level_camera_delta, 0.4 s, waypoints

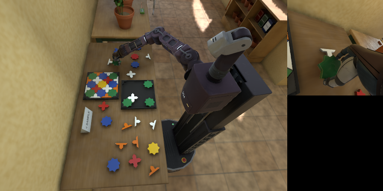R -165 913 889, 0 100 0, -67 0 75, 38, tips 13 5 105, 13 73 105, 5 38 53, -9 36 47, -18 35 43. Base. Camera 979, 5 85 53, 100 -6 0

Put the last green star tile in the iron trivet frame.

R500500500500500500485t500514499i500487499m500500500r500499500l501499500 B484583477
